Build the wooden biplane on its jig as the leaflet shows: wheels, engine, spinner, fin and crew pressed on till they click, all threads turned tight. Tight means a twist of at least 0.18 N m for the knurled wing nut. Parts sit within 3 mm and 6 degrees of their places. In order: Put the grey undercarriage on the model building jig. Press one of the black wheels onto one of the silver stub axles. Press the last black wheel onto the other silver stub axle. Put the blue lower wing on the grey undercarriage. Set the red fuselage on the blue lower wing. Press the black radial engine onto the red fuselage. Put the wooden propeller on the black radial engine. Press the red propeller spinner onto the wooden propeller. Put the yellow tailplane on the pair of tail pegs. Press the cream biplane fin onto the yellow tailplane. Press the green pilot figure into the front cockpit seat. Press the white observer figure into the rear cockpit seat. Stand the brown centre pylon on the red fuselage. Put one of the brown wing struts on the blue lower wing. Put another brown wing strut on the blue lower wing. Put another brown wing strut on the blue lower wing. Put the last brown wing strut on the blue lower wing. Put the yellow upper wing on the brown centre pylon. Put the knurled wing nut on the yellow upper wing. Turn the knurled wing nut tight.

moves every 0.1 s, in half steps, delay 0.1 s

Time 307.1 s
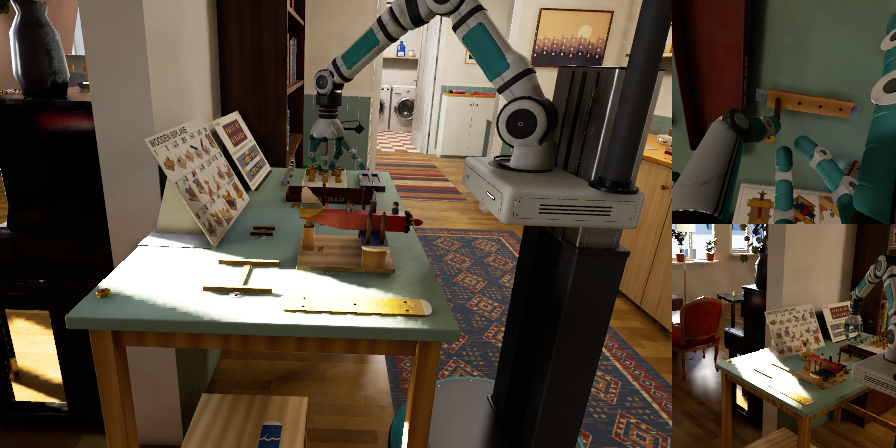C520 R497582601500600499428499430022t500481646i613463629m511516647r489515647l387463629e567464553

R500518500
hold
hold
hold
hold
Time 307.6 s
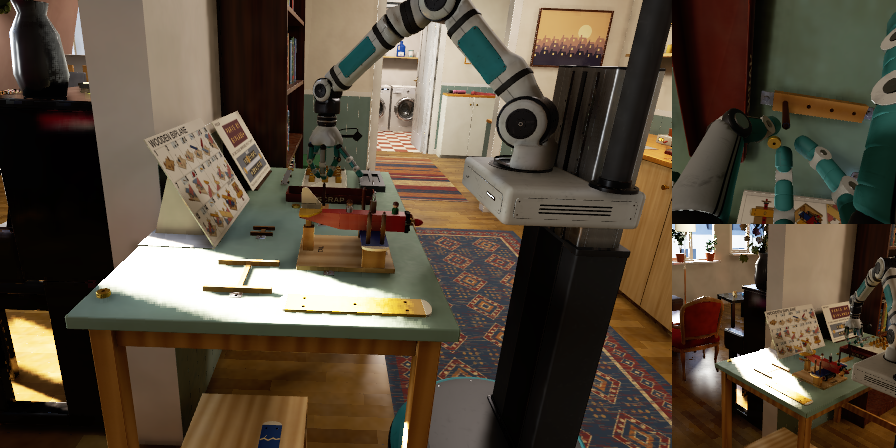C520 R496587602500600500428500430022t500481646i613463629m511516647r489515647l387463629e564466554

hold
R502496498
hold
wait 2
R502510498
R502522496
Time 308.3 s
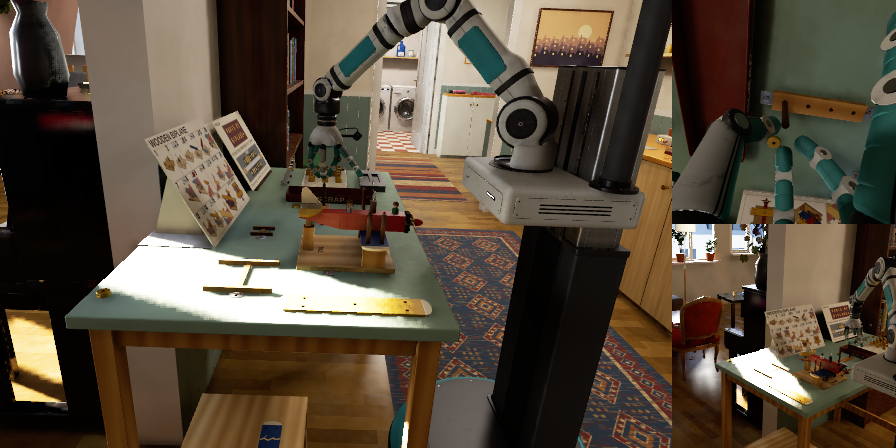C520 R496587602500600500428500430022t500481646i613463629m511516647r489515647l387463629e565466554

R500536496
R500542498
R502536498
R502522498
hold
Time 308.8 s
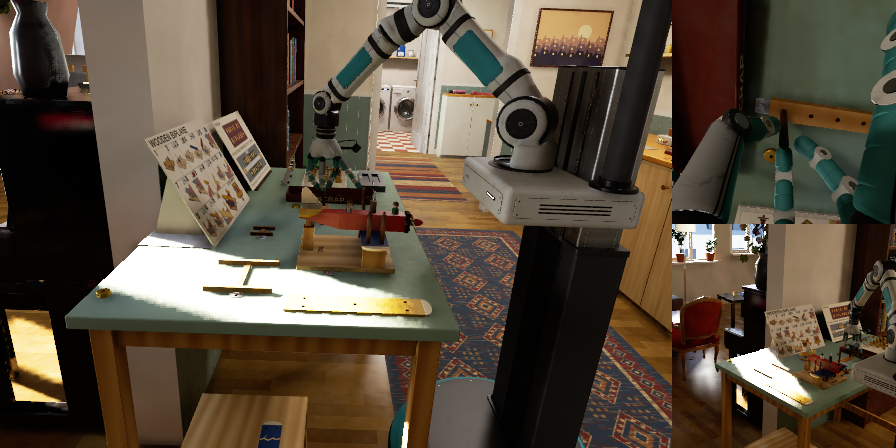C520 R496596602500600499428500430022t500481646i613463629m511516647r489515647l387463629e561470556

R502500500
Rt500501501m499498500r501498500
Rt500505501m497495500r503495500
Rt500505500
Rt500506499m496495499r504495499
Rt500506499m496495499r504495499
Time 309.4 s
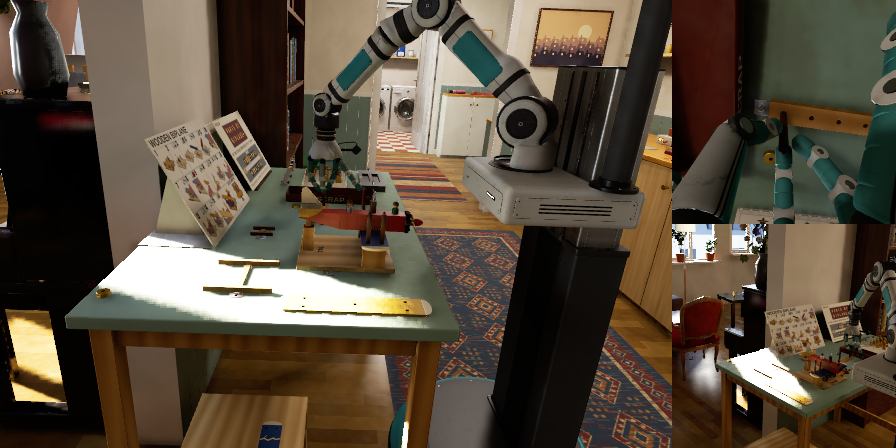C520 R496597602500600500428500430014t500485647i613463629m509512647r491512647l387463629e561470557

Rt500505500m496496500r504495500
Rt500500499m497496500r501499500
Rt500503498i499501501m498498498r502497498l501500501
Rt500507495i495502505m496496495r504495495l503501503
Rt500508496i494502505l506502505
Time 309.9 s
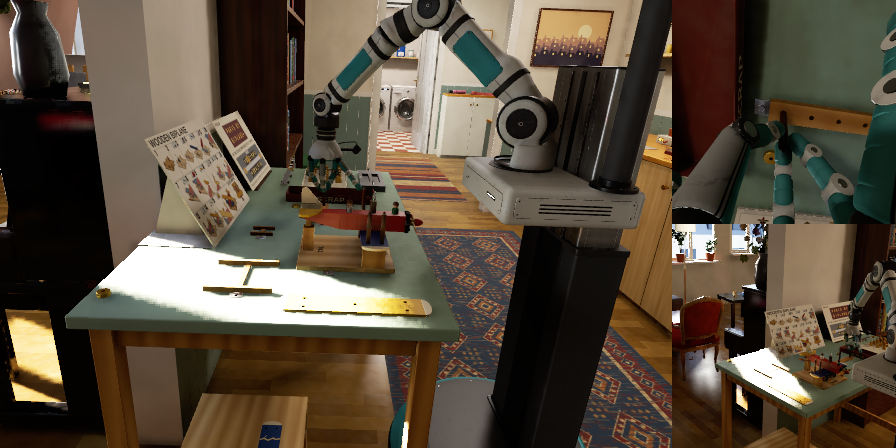C520 R496597602500600500428500430007t500487647i613463629m507508648r493508648l388463629e561470557

Ri494502505m496495497l506502505
Ri494502505r504495497l506502505
Ri494502505l506502505
R500492498i494502504l506502504
R500486500i494502504l506502504
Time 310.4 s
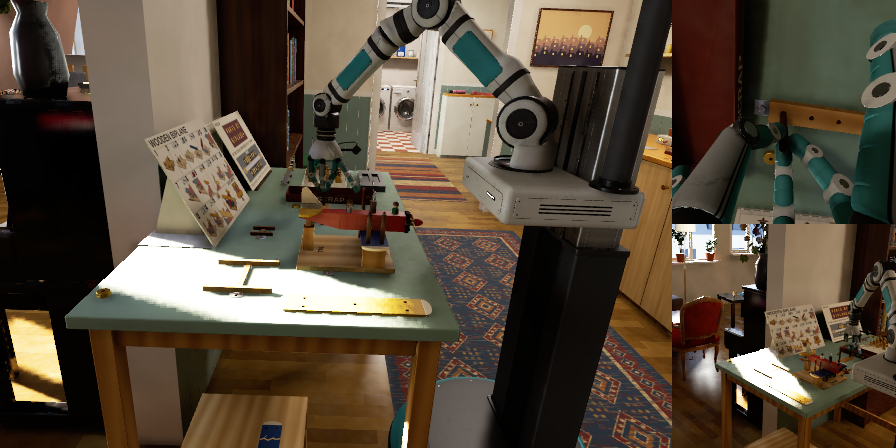C520 R496597602500600500428500430006t500489646i604466637m506509647r493508647l396466636e561470557

R502476500i494502504l506502504
R504470500i493502504l507502504
R502470498m496495496r503495497l507502504
R502474498l507502504
Ri496501502l506502503
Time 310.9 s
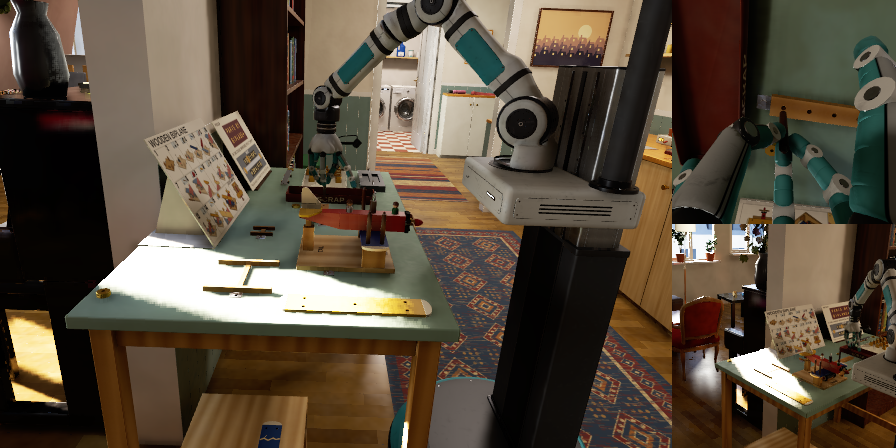C520 R496591602500600500428500430006t500489646i594469643m506509647r493508647l405469642e563468555

R502494500
Ri496501502m497495497l502501501
hold
R504498496
R508490488500496500500
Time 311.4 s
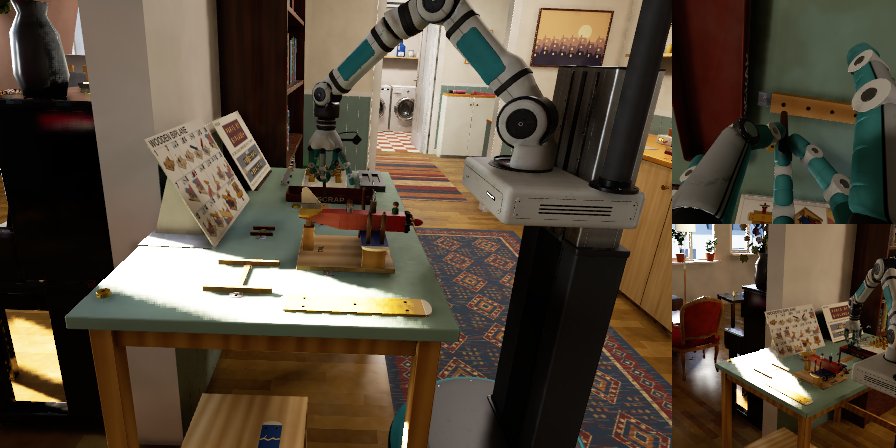C520 R496589602500600500428500430006t500489646i590471645m506509646r493508647l411471645e563467555

R515476473500492500500
R526456451502484500500
R538442429500476500500
R547440410500470500500
R553450402500466500500
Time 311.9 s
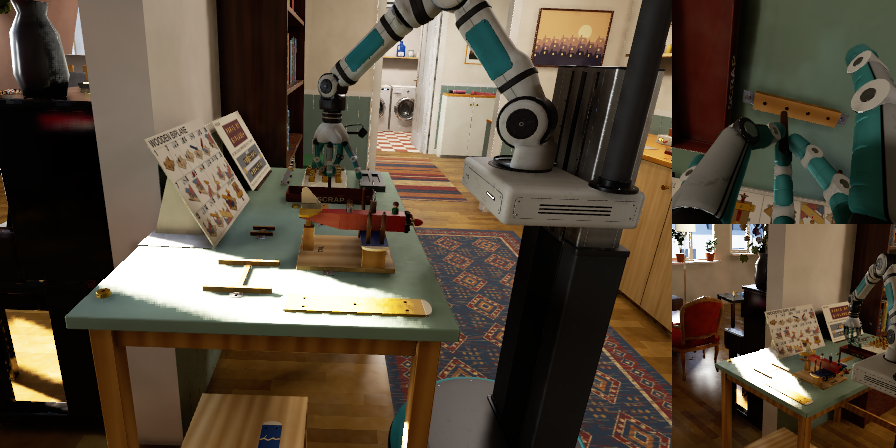C520 R501581592500600500437500422006t500489646i589471645m506509646r493508647l411471645e571459547

R555464396500464500500
R554480392498464500500
R556490390498462500500
R558496390498462498500
R558498392500462498500
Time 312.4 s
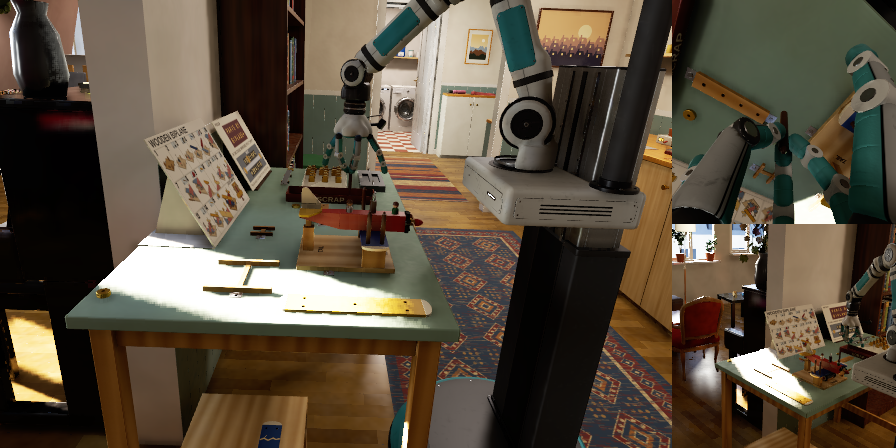C520 R515573563499600501466500406006t500489646i589471645m506509646r493508647l411471645e589447531

R554500396500464500500
R545504414498470500500
R534510437498478500500
R521522463498486500500
R509528484
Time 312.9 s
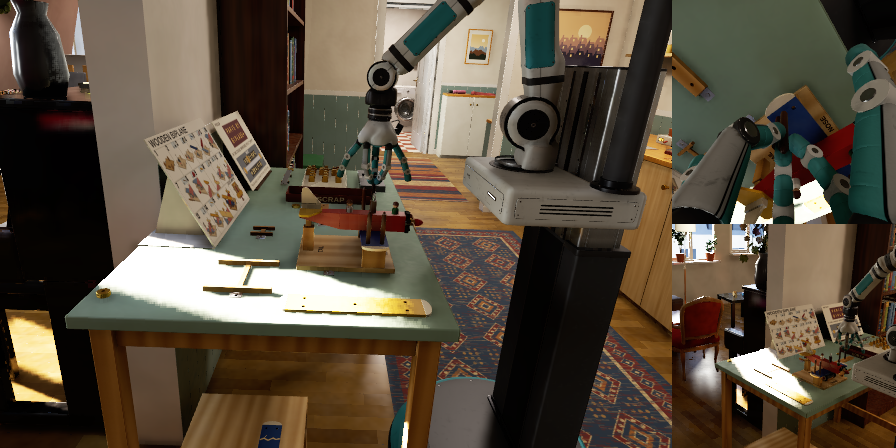C520 R529574538499600501496501400006t500489646i589471645m506509646r493508647l411471645e604444522

R504518496r502495497
hold
R502500502
hold
hold
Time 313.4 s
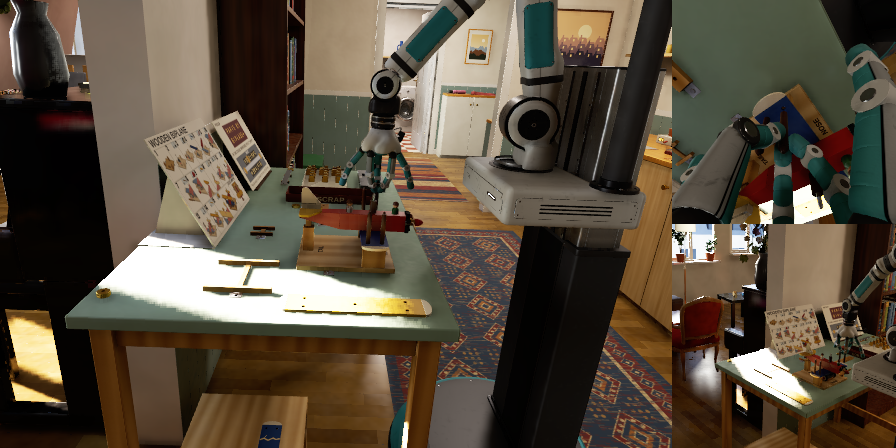C520 R530578536499600500498500400006t500489646i589471645m506509646r493508647l411471645e602444522

hold
R500500502
R500500504
hold
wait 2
R502504502496500500500
